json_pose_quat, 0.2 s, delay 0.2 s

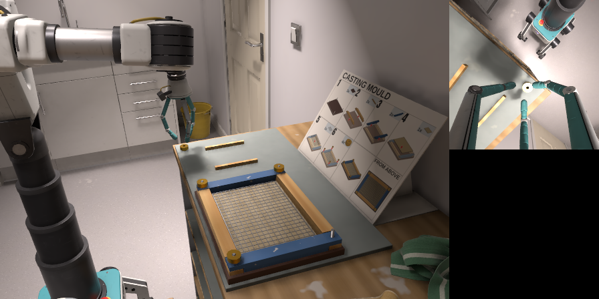R 456 88 921, 0 0 -100, -21 98 0, 44, tips 0 -28 200, 24 14 200, -24 14 200. Base. Camera 316 -1049 1459, 21 86 -47, 96 -27 -6
{"arm": {"position": [0.456, 0.088, 0.921], "rotation": [0.002, 0.104, -0.995, 0.001], "gripper": 0.044, "thumb": [0.000, -0.028, 0.200], "index": [0.024, 0.014, 0.200], "middle": [-0.024, 0.014, 0.200]}, "base": [0.000, 0.000, 0.000]}

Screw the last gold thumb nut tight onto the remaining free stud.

{"arm": {"position": [0.456, 0.094, 0.917], "rotation": [0.000, 0.132, -0.991, -0.002], "index": [0.025, 0.014, 0.200], "middle": [-0.025, 0.014, 0.200]}}
